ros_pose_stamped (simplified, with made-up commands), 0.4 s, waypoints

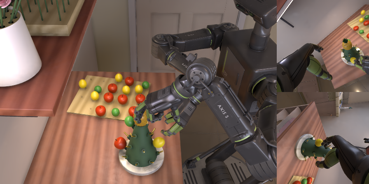R 397 138 171, 60 -35 -72, 42 90 -9, 65, tips 15 7 124, 23 87 126, 7 87 125, -10 39 64, -22 39 58. L 471 280 363, 0 0 -100, -96 26 0, 96, tips 15 11 123, 24 -105 124, 6 -105 125, -10 -40 66, -21 -39 60. Base. Camera 623 878 1015, -11 -74 -66, -99 17 -2
right_pose: {position: {x: 0.3966, y: 0.1382, z: 0.1708}, orientation: {x: 0.186, y: 0.908, z: -0.122, w: 0.355}}
right_gripper: {position: 0.0649}
right_thumb: {thumb_x: 0.0149, thumb_y: 0.0068, thumb_z: 0.1243}
right_index: {index_x: 0.0233, index_y: 0.0868, index_z: 0.1258}
right_middle: {middle_x: 0.0066, middle_y: 0.0866, middle_z: 0.1255}
right_ring: {ring_x: -0.0098, ring_y: 0.0393, ring_z: 0.0641}
right_little: {little_x: -0.0216, little_y: 0.0391, little_z: 0.0584}
left_pose: {position: {x: 0.4708, y: 0.2803, z: 0.3629}, orientation: {x: 0.606, y: -0.795, z: -0.001, w: 0.001}}
left_gripper: {position: 0.0960}
left_thumb: {thumb_x: 0.0150, thumb_y: 0.0113, thumb_z: 0.1230}
left_index: {index_x: 0.0239, index_y: -0.1054, index_z: 0.1244}
left_middle: {middle_x: 0.0059, middle_y: -0.1054, middle_z: 0.1253}
left_ring: {ring_x: -0.0102, ring_y: -0.0401, ring_z: 0.0664}
left_little: {little_x: -0.0214, little_y: -0.0388, little_z: 0.0596}
base: {forward: 0.0000, left: 0.0000, turn_left: 0.000}

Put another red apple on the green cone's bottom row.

right_pose: {position: {x: 0.4291, y: -0.0237, z: 0.1593}, orientation: {x: 0.324, y: 0.920, z: -0.071, w: 0.209}}
right_gripper: {position: 0.0655}
right_thumb: {thumb_x: 0.0150, thumb_y: 0.0065, thumb_z: 0.1241}
right_index: {index_x: 0.0232, index_y: 0.0876, index_z: 0.1259}
right_middle: {middle_x: 0.0066, middle_y: 0.0868, middle_z: 0.1255}
right_ring: {ring_x: -0.0098, ring_y: 0.0403, ring_z: 0.0657}
right_little: {little_x: -0.0214, little_y: 0.0392, little_z: 0.0591}
left_pose: {position: {x: 0.4711, y: 0.2803, z: 0.3621}, orientation: {x: 0.607, y: -0.795, z: -0.001, w: 0.001}}
left_thumb: {thumb_x: 0.0150, thumb_y: 0.0120, thumb_z: 0.1231}
left_index: {index_x: 0.0236, index_y: -0.1055, index_z: 0.1243}
left_middle: {middle_x: 0.0059, middle_y: -0.1052, middle_z: 0.1253}
left_ring: {ring_x: -0.0102, ring_y: -0.0402, ring_z: 0.0663}
left_little: {little_x: -0.0210, little_y: -0.0388, little_z: 0.0599}
base: {forward: 0.0000, left: 0.0001, turn_left: 0.000}
